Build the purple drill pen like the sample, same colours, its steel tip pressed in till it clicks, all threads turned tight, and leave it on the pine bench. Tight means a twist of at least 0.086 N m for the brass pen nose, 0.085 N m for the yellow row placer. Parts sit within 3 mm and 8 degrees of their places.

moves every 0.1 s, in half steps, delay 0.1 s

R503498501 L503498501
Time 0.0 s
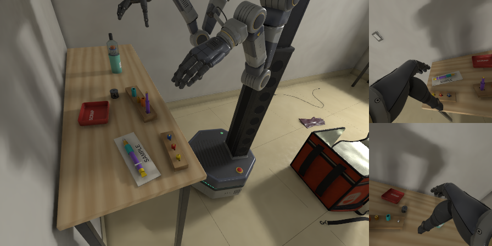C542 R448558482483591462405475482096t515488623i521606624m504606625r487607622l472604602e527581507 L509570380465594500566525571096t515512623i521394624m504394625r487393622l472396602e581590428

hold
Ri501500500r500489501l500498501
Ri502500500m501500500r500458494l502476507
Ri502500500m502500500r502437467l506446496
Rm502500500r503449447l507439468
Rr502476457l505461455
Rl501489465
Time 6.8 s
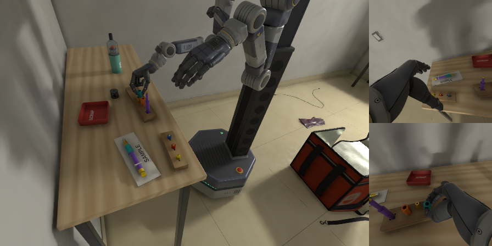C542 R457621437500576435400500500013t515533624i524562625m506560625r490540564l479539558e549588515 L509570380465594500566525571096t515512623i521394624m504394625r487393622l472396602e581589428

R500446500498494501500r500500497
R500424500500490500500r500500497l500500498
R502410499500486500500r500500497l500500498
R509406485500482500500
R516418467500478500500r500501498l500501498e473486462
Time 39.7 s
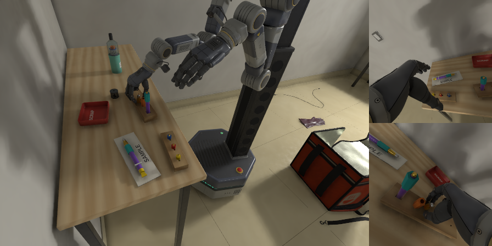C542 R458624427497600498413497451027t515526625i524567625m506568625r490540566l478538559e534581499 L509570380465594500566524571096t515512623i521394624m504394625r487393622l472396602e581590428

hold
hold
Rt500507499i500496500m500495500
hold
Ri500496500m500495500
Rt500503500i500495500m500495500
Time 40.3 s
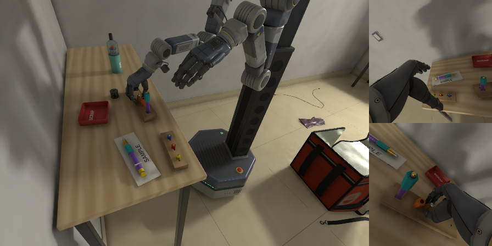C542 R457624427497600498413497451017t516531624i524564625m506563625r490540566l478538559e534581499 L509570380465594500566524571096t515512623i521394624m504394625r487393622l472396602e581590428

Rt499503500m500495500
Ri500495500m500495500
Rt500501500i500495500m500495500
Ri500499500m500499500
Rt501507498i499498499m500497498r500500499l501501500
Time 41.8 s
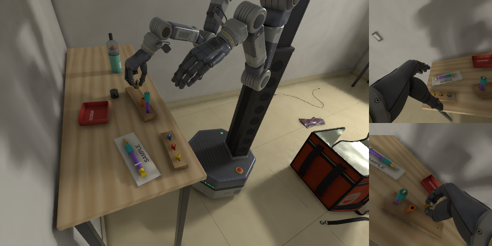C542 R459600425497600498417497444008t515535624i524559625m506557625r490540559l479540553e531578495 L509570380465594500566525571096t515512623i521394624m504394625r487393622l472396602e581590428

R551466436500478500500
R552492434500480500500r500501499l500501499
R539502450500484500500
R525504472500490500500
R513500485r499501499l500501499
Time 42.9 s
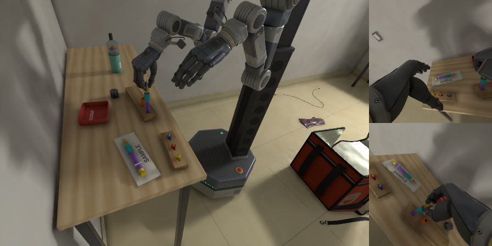C542 R470596409497600498428496431008t516535624i524559625m507557625r490542556l478542551e532575489 L509570380465594500566524571096t515512623i521394624m504394625r487393622l472396602e581589428

R499508503
R501508502
R501506502
R501506502500502500500
R502504504500516500500
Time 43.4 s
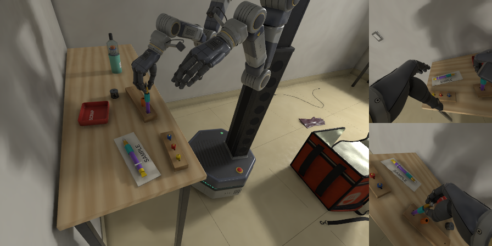C542 R470599409497600498428496431008t516535624i524559625m507557625r490542556l478542551e532575489 L509570380465594500566524571096t515512623i521394624m504394625r487393622l472396602e581589428

R503504503500532500500
R503504503500552500500
R503504503500566500500
R503504503500572500500
R503504503502572499500
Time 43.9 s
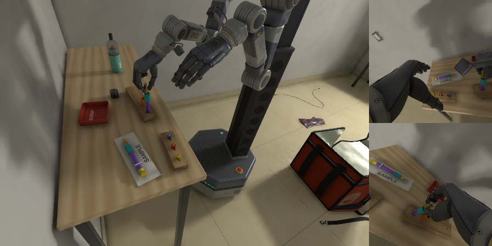C542 R470599410496600498408496461008t516535624i524559626m507557625r490542556l478542551e534573485 L509570380465594500566524571096t515512623i521394624m504394625r487393622l472396602e581589428

R503504503502560499500
R503502503500544500500
R503500503500524500500
R502496504
R502490504
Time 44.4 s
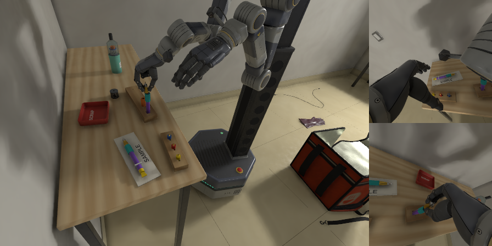C542 R470599409496600500400496507008t516535624i524559626m507557625r490542556l478542551e534566476 L509570380465594500566524571096t515512623i521394624m504394625r487393622l472396602e581589428

R502484504
R503486501
R503492501t500514496r500501500
hold
hold
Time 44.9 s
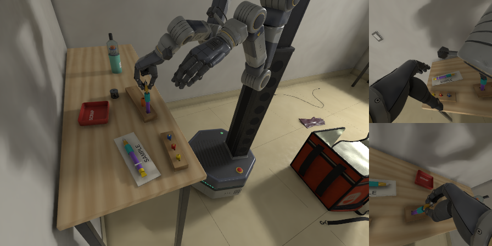C542 R470596410497600500400496507008t515535624i524559626m507557625r490543556l478542551e534565476 L509570380465594500566525571096t515512623i521394624m504394625r487393622l472396602e581589428

hold
hold
hold
R502498504500492500500
R502498504500482500500
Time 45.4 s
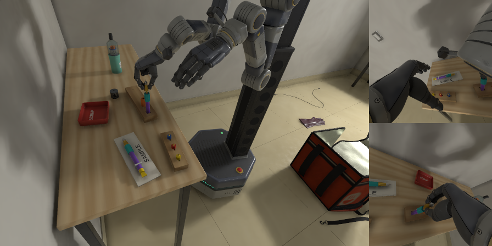C542 R470596410497600500400497506008t515535624i524559626m507557625r490543556l478542551e534566476 L509570380465594500566524571096t515512623i521394624m504394625r487393622l472396602e581589428

R502498504500472500500
R502498504500468500500
R501498502498466501500
R501500502498464501500
R502500504500464500500
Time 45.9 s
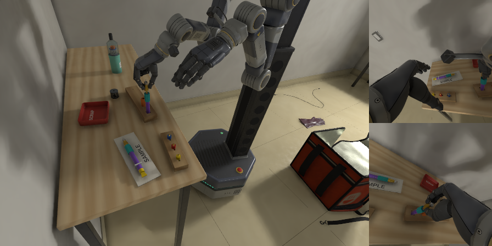C542 R470596410496600499402496478008t515535624i524559626m507557625r490543556l478542551e534571482 L509570380465594500566524571096t515512623i521394624m504394625r487393622l472396602e581589428

R502498504500466500500
R501498502500466500500
R499498503500464500500
R501498502498464501500
R502498504498466501500
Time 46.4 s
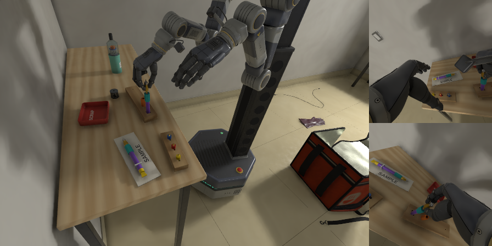C542 R470596410497600499413497450008t515535624i524559626m507557625r490543556l478542551e533574486 L509570380465594500566524571096t515512623i521394624m504394625r487393622l472396602e581589428

R502498504500472500500
R502500504500478500500
R501502502500488500500
R501506502500496500500
R501508502
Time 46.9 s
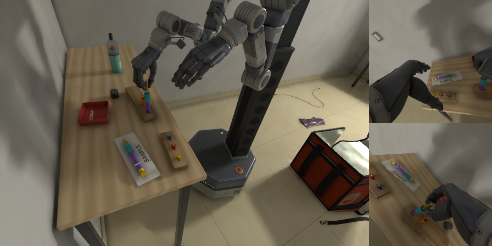C542 R470597410497600498427496431008t515535624i524559626m507557625r490543556l478542551e532575489 L509570380465594500566524571096t515512623i521394624m504394625r487393622l472396602e581589428

R502510504
R502508504
R501506502500502500500
R503504501500516500500
R503504503500532500500
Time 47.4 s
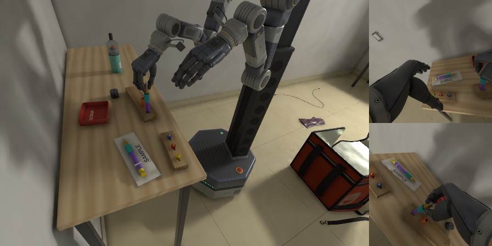C542 R470599410497600498427496431007t515535624i524559625m507557625r490543556l478542551e532575490 L509570380465594500566525571096t515512623i521394624m504394625r487393622l472396602e581589428

R503504503500552500500
R503504503499566498500
R505504502499574498500
R505504502502572499500
R503504503503560501500
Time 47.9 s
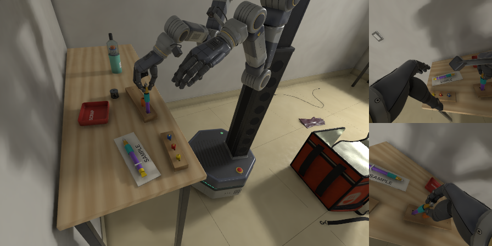C542 R470599410497600498403496474007t515535624i524559625m507557625r490543556l478542551e535572483 L509570380465594500566525571096t515512623i521394624m504394625r487393622l472396602e581589428

R502502504500544500500
R503498503500524500500
R503494503
R502488504
R501482502
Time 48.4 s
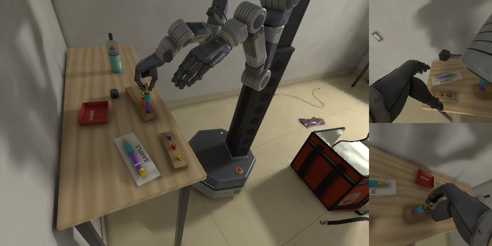C542 R470598410496600500400496507007t515535624i524559625m507557625r490543556l478542551e535566477 L509570380465594500566524571096t515512623i521394624m504394625r487393622l472396602e581590428

hold
R503494501
hold
hold
R502478504
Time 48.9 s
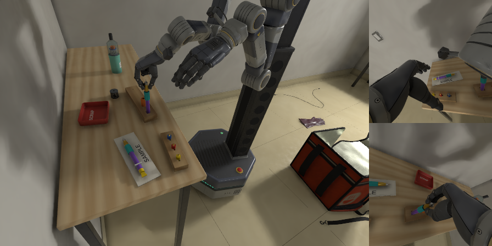C542 R470597410496600500400496507007t515535624i524559625m507557625r490543556l478542551e534566476 L509570380465594500566525571096t515512623i521394624m504394625r487393622l472396602e581589428

R502456504
R504438505
R507430506
R509434505
R508444503
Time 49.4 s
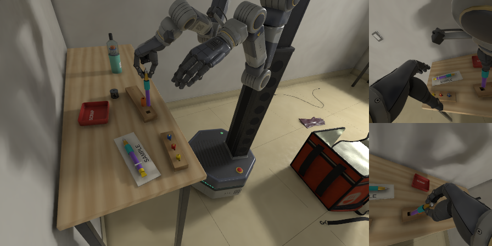C542 R471583410496600500400496507007t515535624i524559625m507557625r490543556l478542551e534563474 L509570380465594500566524571096t515512623i521394624m504394625r487393622l472396602e581589428

R506454504
R503462503e503484486
R503478503
hold
R502498504
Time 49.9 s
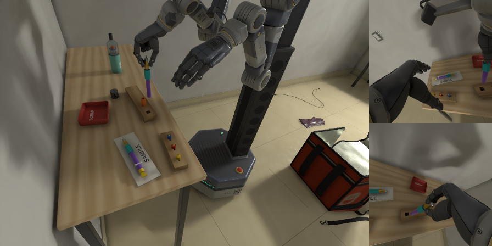C542 R472574411496600500400496507007t515535624i524559625m507557625r490543556l478542551e534559471 L509570380465594500566524571096t515512623i521394624m504394625r487393622l472396602e581589428

hold
hold
hold
Rt502514495m499494497
B500502500
B498508501
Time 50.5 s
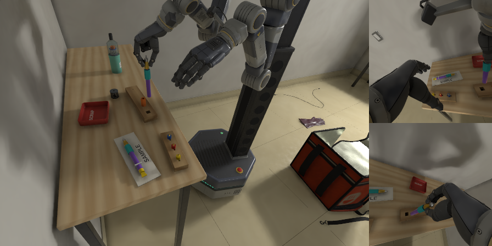C542 R472574411496600500400496507007t515535624i524559625m506557625r490543556l478542551e534559471 L509570380465594500566524571096t515512623i521394624m504394625r487393622l472396602e581589428

B496517502
B494526502
B492535503
B490542504
B489548505
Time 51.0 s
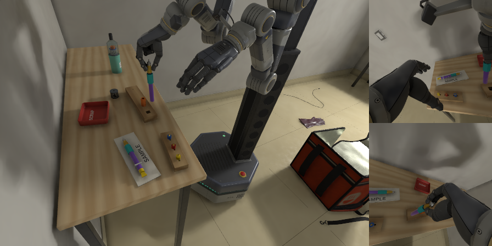C542 R478574398496600500400496506007t515535624i524559626m506557625r490543556l478542551e540559455 L515569367465594500565525572096t515512623i521394624m504394625r487393622l472396602e588589414

B488552505
B487556506
B486559506
B486560506
B486560505
